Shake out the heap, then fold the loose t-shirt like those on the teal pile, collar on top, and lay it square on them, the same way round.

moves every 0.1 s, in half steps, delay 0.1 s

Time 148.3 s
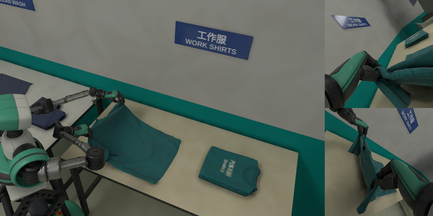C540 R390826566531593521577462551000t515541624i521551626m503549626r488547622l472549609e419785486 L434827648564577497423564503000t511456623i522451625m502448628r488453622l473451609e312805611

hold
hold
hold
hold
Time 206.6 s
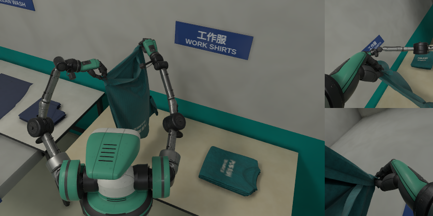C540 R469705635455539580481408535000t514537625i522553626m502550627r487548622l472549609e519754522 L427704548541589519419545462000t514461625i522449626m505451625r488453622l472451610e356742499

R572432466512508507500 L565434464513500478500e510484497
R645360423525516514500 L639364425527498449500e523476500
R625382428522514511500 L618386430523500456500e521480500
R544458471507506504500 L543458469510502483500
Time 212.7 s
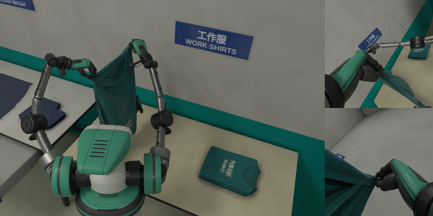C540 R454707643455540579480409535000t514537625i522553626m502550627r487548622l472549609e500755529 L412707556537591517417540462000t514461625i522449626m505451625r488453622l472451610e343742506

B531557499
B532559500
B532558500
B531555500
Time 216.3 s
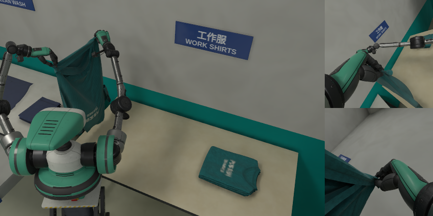C540 R400708670455541580480409535000t514537625i522553626m502550627r487548622l472549609e446755556 L357707583537591517417541462000t514461625i522449626m505451625r488453622l472451610e289743533

R518534491495498497500 L518536491500502500500
R537570484490498494500 L536572482500504500500
R549590480488496493500 L546588479500506500500
R546588479488496493500 L548586479500506500500
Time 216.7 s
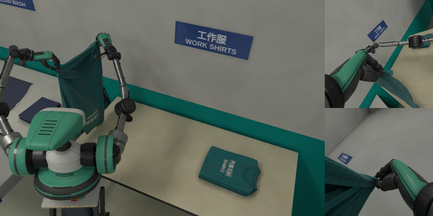C540 R403715669456544578478410538000t514537625i522553626m502550627r487548622l472549609e454760556 L360715581537591517416541464000t514461625i522449626m505451625r488453622l472451610e285748533

R544586478490496492500 L546588479498506501500e474542495
R542586478490494492500 L544588478498506501500
R544586478488494493500e560542475 L541586476499508498500
R542586480488496493500 L542586478500508500500
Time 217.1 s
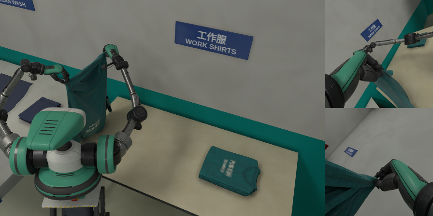C540 R413733664456552573473415544000t514537625i522552626m502550627r487548622l472549609e469772553 L370733577537592515415540467000t514461625i522449626m505451625r488453622l472451610e280758532

R533586485488496493500 L535586484499508502500
R524584489487494491500 L525584491497508505500
R519582493487494491500 L519582493498508507500e491528496
R517582493487496491500 L516582491498508509500e493526498
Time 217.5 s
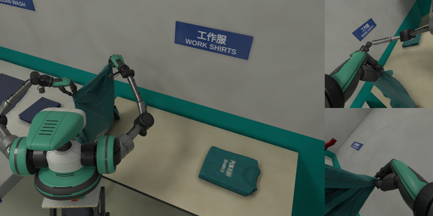C540 R420752661457560567467420550000t514537625i522552626m502550627r487548622l472549609e478780548 L378752573537592512412539472000t514461625i522449626m505451625r488453622l472451610e277766532

R516580491487496491500 L516582491498510507500e496526499
R519582493487496491500 L519582493498510507500
R517580493490494492500 L519582493498510507500
R517582493489494491500 L519584493498508509500
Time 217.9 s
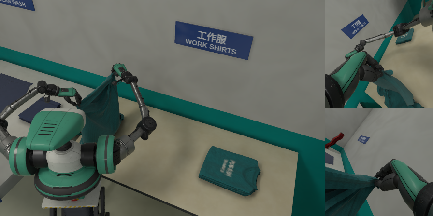C540 R424769659459569560461427556000t514537625i522552626m502550627r487548622l472549609e482786545 L381769572533594509409534477000t515461625i522449626m505451625r488453622l472451610e276772532

R517580493487496491500e511514489 L518582491500508508500
R517580493487496491500 L518582491500510506500
R519580493489496491500 L518582491498510507500
R517584493487496491500 L518582491498508507500e508524506
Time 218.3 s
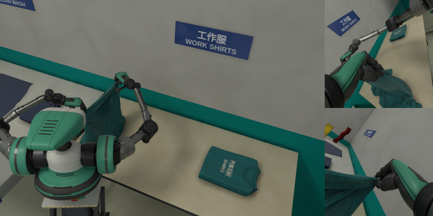C540 R427787658462576553454435560000t514537625i522552626m502550627r487548622l472549609e484790543 L385787570528596506406529483000t515461625i522449626m505451625r488453622l472451610e277778533

R517582495488496493500 L519582493498508507500e508520506
R517580493488496493500 L519582493498508509500
R517580493489496491500 L519582493500510508500
R517580493489496491500 L518584491500510506500
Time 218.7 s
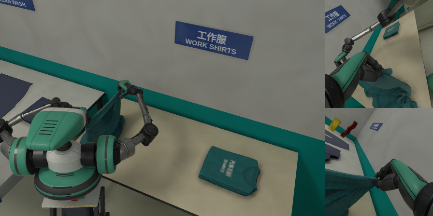C540 R431805656465582545449443564000t514537625i522552626m502550627r487548622l472549609e484795541 L389805568523597503403523489000t515461625i522449626m505451625r488453622l472451610e279783535

R517582493487496491500 L518584491500508506500
R515576494489496491500 L516576491500508506500
R509546495 L509546495
R504516499498498499500 L503516497499502502500
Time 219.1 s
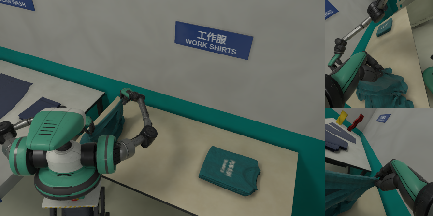C540 R435822654469588537443452567000t514537625i522552626m502550627r487548622l472549609e483799541 L393822566518598501402518495000t515461625i522449626m505451625r488453622l472451610e282790536

hold
hold
hold
hold
